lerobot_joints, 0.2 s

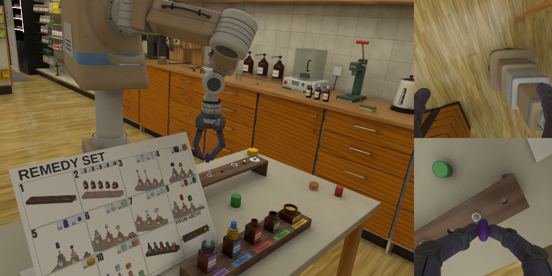R joints 82 63 -113 131 -69 -22 -8, 231 -351 140, 0 0 -100, -95 31 0, 7, tips 0 -12 145, 0 12 146. L joints -26 147 34 115 -59 40 -113, 345 324 417, 0 0 -100, 0 -100 0, 126, tips 0 75 146, 0 -74 147. Torso joints 687. Base. Camera -261 -1216 547, 46 82 -33, 88 -47 6
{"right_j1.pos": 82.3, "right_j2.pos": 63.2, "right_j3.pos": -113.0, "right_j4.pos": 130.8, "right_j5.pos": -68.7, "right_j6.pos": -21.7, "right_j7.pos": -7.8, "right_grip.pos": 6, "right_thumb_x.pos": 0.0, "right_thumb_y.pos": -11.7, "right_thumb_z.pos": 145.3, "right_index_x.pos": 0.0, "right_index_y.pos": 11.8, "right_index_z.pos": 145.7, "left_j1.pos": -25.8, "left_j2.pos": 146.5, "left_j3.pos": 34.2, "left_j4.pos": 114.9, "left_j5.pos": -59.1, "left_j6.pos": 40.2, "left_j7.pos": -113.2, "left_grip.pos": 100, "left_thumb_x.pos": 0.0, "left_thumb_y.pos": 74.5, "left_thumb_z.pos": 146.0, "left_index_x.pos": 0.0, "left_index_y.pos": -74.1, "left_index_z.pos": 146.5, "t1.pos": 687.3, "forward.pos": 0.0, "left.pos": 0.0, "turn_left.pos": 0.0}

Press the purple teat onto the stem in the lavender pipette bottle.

{"right_j1.pos": 83.1, "right_j2.pos": 73.3, "right_j3.pos": -112.5, "right_j4.pos": 130.5, "right_j5.pos": -68.4, "right_j6.pos": -19.9, "right_j7.pos": -10.8, "right_grip.pos": 0, "right_thumb_x.pos": 0.0, "right_thumb_y.pos": -0.1, "right_thumb_z.pos": 140.2, "right_index_x.pos": 0.0, "right_index_y.pos": -5.5, "right_index_z.pos": 137.7, "left_j1.pos": -25.8, "left_j2.pos": 146.5, "left_j3.pos": 34.2, "left_j4.pos": 115.0, "left_j5.pos": -59.1, "left_j6.pos": 40.2, "left_j7.pos": -113.2, "left_grip.pos": 100, "left_thumb_x.pos": 0.0, "left_thumb_y.pos": 74.5, "left_thumb_z.pos": 146.0, "left_index_x.pos": 0.0, "left_index_y.pos": -74.1, "left_index_z.pos": 146.5, "t1.pos": 687.3, "forward.pos": 0.0, "left.pos": 0.0, "turn_left.pos": 0.0}
